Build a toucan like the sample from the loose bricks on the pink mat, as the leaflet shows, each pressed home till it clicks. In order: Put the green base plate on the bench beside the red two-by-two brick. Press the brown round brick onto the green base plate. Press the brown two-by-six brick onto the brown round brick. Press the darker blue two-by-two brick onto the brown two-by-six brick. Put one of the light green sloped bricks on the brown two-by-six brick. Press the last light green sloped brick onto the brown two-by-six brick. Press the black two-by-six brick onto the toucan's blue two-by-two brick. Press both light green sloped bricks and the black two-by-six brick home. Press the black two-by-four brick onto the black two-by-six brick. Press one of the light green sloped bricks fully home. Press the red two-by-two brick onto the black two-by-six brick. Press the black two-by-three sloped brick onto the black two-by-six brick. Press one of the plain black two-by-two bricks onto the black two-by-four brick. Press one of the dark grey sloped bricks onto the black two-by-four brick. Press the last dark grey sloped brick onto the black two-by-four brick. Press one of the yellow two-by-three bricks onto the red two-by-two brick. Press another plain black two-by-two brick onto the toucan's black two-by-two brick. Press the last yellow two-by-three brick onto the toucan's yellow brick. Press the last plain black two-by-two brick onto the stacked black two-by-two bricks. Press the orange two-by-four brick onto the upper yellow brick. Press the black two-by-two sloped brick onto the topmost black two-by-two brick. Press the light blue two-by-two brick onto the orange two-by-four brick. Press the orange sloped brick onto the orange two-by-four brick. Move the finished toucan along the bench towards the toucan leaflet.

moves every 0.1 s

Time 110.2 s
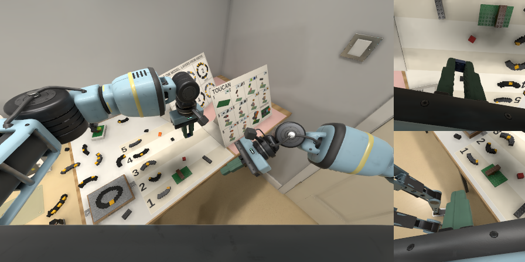C548 R522607298424561477472500596000e628567269 L492610340500600500411500454014e424550298 E500548

B450477548
B456480542
B466485533
B479491520
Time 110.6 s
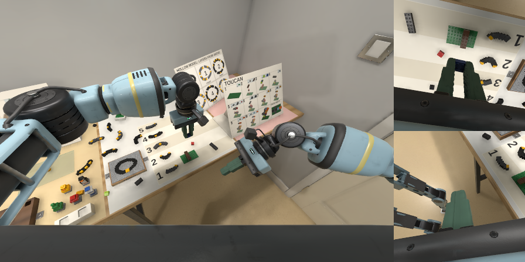C548 R521607299424561478472500596000e627567270 L492610341500600500411500454014e424550302 E500548

B492497508
hold
hold
hold
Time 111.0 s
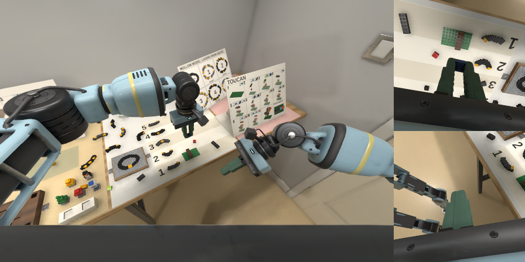C548 R522607298424561478472500596000e628567269 L492610340500600500411500454014e424550303 E500548

R501499498
hold
hold
hold
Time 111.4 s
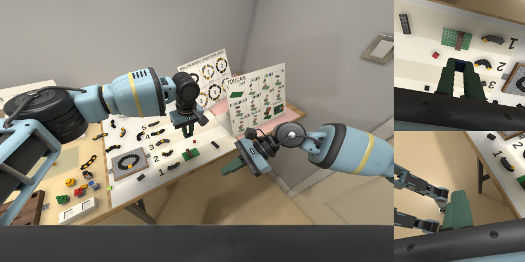C548 R522607299424561478472500596000e628567270 L492610341500600500411500454014e424550303 E500548

R497503513 L500514500
R493506528 L500529500
R489509540 L499542501
R488509546 L498545502
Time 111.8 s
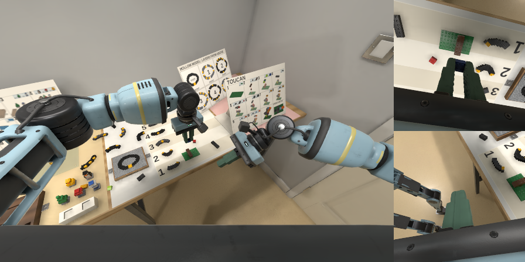C548 R519609309424561478472500596000e622569276 L492620341500600500411500454014e425556303 E500548

R488510548 L498539500
R488511548 L500526500
R488513548 L500513500
R488517547e461504524
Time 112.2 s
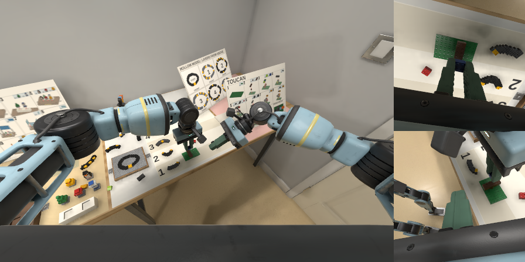C548 R514614330424561477471500596000e607573286 L492633341500600500411500454014e426563302 E500548

R489524543
R490531537501500499500
R493540522
R494544508
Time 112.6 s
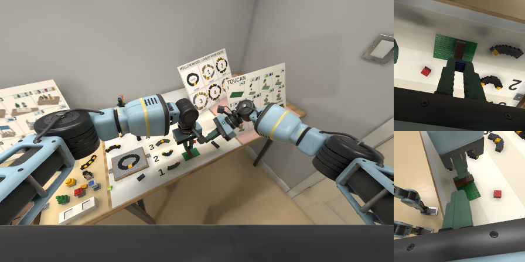C548 R510626345424561477471500596000e590577293 L491633341500600500411500454014e426563302 E500548

R492538499
R489524497
R493511498
R498504499
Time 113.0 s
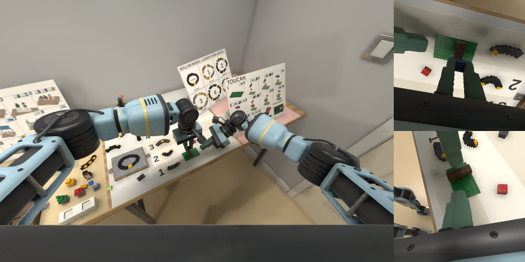C548 R506638344424561477471500596000e584583293 L491633341500600500411500454014e426563302 E500548

hold
hold
R495507499 L500505500e502499501
R490512498 L500510500
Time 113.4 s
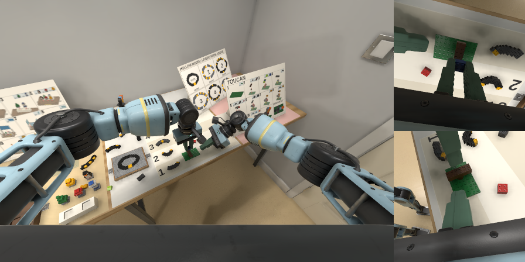C548 R505639344424561477471500596000e583583293 L491634341500600500411500454014e426563302 E500548

R490514497 L501512500500499500500
R494511499 L500512500
R496511499 L500512500
R498510500 L500510500
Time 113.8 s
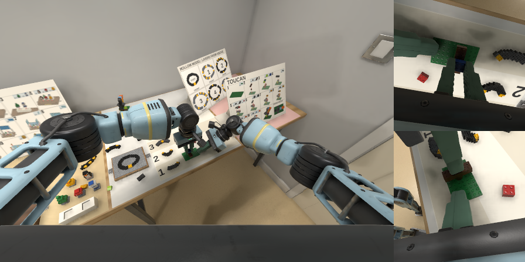C548 R502644343424561477471500596000e579586292 L492639341500600500412500453014e428565301 E500548

L500506500
hold
R500505499
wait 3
L500501500
hold
hold
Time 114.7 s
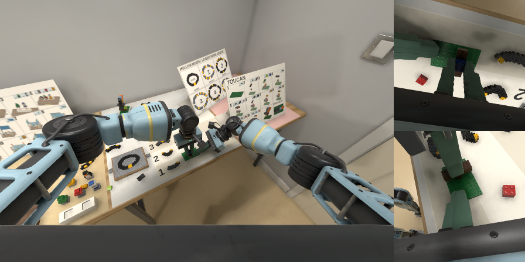C548 R502645344424561477471500596000e578586292 L492640341500600500412500453014e428566301 E500548

L500500501
hold
L500501502
L499501503
L498501502
